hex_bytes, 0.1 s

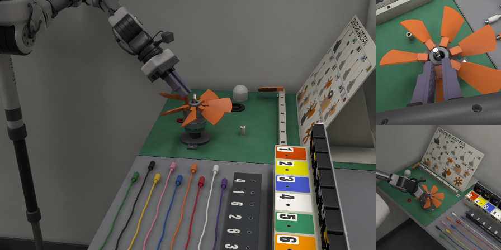R -16 482 1254, 65 70 -28, -38 -2 -92, 11. Base. Camera 1437, -1 42 91, 100 1 0

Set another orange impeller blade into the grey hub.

8028078048157F7816FF1800800800
